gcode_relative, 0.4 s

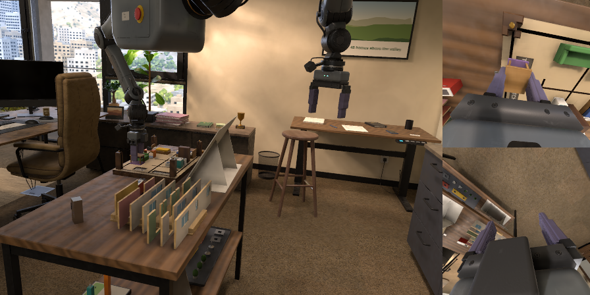R 367 -388 402, 0 0 -100, 0 -100 0, 94. L 118 405 86, -1 0 -100, 82 58 -1, 43. Base. Camera -552 -998 544, 62 74 -25, 78 -63 5

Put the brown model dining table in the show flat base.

T2 G91 G1 X13.5 Y8.7 Z-17.9 A0.0 B-0.2 C0.7 S33.1
